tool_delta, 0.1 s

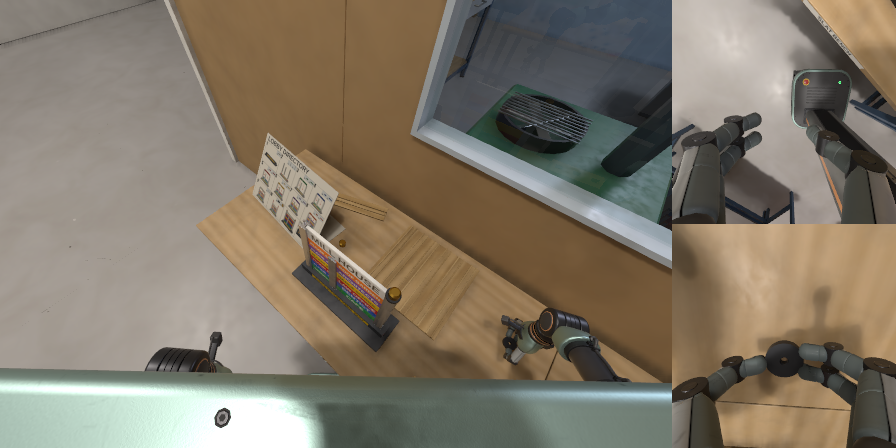R 531 885 146, 1 100 0, 55 0 83, 30, tips 0 -26 129, 12 22 130, -12 21 130. L -251 701 36, -3 100 0, 100 3 -6, 49, tips 0 34 146, 12 -32 146, -12 -32 146. Base. Camera 943, 0 83 55, 100 0 0

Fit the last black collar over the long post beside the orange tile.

R520506464500501468485t500503499i500498499m500498499 L500500500500500500501t500500500i500500500m500500500 B500500500
